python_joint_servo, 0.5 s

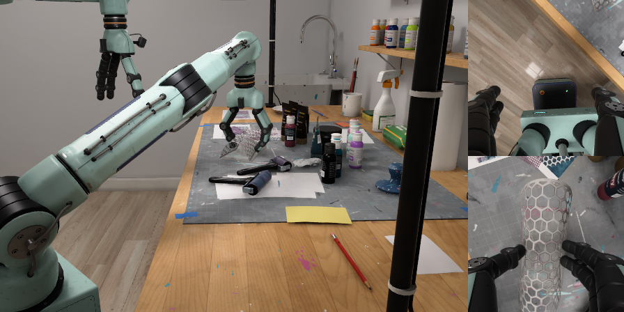R joints -2 60 42 40 -91 112 55, 771 -107 33, 10 3 -99, 43 -90 1, 61, tips 0 -47 176, 15 36 177, -15 36 178. L joints -41 14 -8 89 -49 107 92, 461 74 194, 0 0 -100, 0 -100 0, 152, tips 0 92 177, 15 -91 178, -15 -91 178. Torso joints 236. Camera -135 -957 370, 67 68 -29, 71 -71 -1
right.servo_j([-0.040, 1.047, 0.741, 0.703, -1.590, 1.957, 0.957])
right.gripper.move(0.061)
right.move_thumb(0.000, -0.047, 0.176)
right.move_index(0.015, 0.036, 0.177)
right.move_middle(-0.015, 0.036, 0.178)
left.servo_j([-0.722, 0.252, -0.134, 1.555, -0.848, 1.863, 1.600])
left.gripper.move(0.152)
left.move_thumb(0.000, 0.092, 0.177)
left.move_index(0.015, -0.091, 0.178)
left.move_middle(-0.015, -0.091, 0.178)
torso.move(0.236)

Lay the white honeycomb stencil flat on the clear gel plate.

right.servo_j([-0.043, 1.045, 0.739, 0.695, -1.589, 1.962, 0.950])
right.gripper.move(0.112)
right.move_thumb(0.000, -0.070, 0.177)
right.move_index(0.015, 0.069, 0.178)
right.move_middle(-0.015, 0.069, 0.179)
